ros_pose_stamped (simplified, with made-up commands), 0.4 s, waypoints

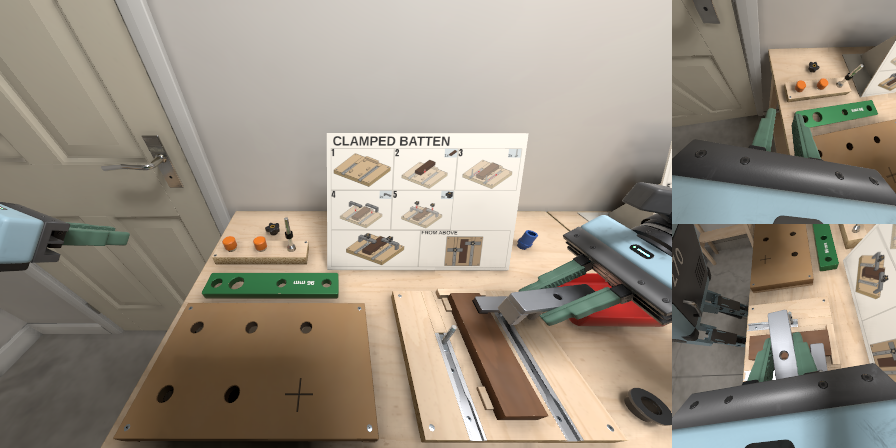R 374 -271 151, -9 70 -71, 99 13 1, 25. L 470 350 184, 66 -25 -71, -36 -93 0, 24. Base. Head 0 40. Camera 215 0 421, 77 0 -64, 0 -100 0
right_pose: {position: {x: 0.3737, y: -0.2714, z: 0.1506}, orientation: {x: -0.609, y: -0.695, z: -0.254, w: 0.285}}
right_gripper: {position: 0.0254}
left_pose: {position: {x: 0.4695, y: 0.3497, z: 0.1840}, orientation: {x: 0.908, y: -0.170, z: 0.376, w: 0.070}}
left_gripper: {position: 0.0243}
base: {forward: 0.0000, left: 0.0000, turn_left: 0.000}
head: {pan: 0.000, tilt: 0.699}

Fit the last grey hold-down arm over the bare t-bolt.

right_pose: {position: {x: 0.3773, y: -0.1703, z: 0.0983}, orientation: {x: -0.643, y: -0.663, z: -0.269, w: 0.273}}
right_gripper: {position: 0.0000}
left_pose: {position: {x: 0.4694, y: 0.3498, z: 0.1841}, orientation: {x: 0.908, y: -0.170, z: 0.376, w: 0.070}}
head: {pan: -0.001, tilt: 0.698}
